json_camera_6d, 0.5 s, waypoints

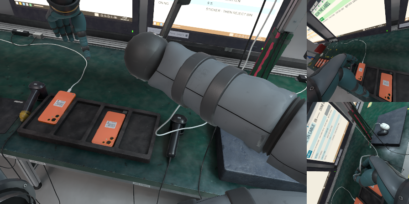R -7 -119 493, -45 -39 80, 77 28 57, 0, tips 16 39 124, 17 56 125, 6 45 63, -10 43 56, -22 42 51. L -196 -154 574, 3 71 70, 50 60 -63, 96, tips 15 12 123, 21 -105 124, 4 -106 125, -12 -107 122, -28 -104 102. Camera 1409, 8 -74 -66
{"right": {"position": [-0.007, -0.119, 0.493], "rotation": [0.448, -0.877, -0.177, 0.773, 0.280, 0.569], "gripper": 0.000, "thumb": [0.016, 0.039, 0.124], "index": [0.017, 0.056, 0.125], "middle": [0.006, 0.045, 0.063], "ring": [-0.010, 0.043, 0.056], "little": [-0.022, 0.042, 0.051]}, "left": {"position": [-0.196, -0.154, 0.574], "rotation": [0.868, -0.365, 0.337, 0.496, 0.596, -0.631], "gripper": 0.096, "thumb": [0.015, 0.012, 0.123], "index": [0.021, -0.105, 0.124], "middle": [0.004, -0.106, 0.125], "ring": [-0.012, -0.107, 0.122], "little": [-0.028, -0.104, 0.102]}}

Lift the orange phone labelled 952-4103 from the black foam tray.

{"right": {"position": [0.001, -0.126, 0.466], "rotation": [0.309, -0.946, -0.097, 0.630, 0.127, 0.766], "gripper": 0.000, "thumb": [0.017, 0.048, 0.122], "index": [0.018, 0.047, 0.122], "middle": [0.006, 0.045, 0.063], "ring": [-0.010, 0.043, 0.055], "little": [-0.021, 0.041, 0.052]}, "left": {"position": [-0.209, -0.110, 0.631], "rotation": [0.758, -0.431, 0.490, 0.651, 0.551, -0.522], "gripper": 0.096, "thumb": [0.015, 0.012, 0.123], "index": [0.021, -0.105, 0.124], "middle": [0.004, -0.106, 0.125], "ring": [-0.012, -0.107, 0.121], "little": [-0.028, -0.104, 0.103]}}
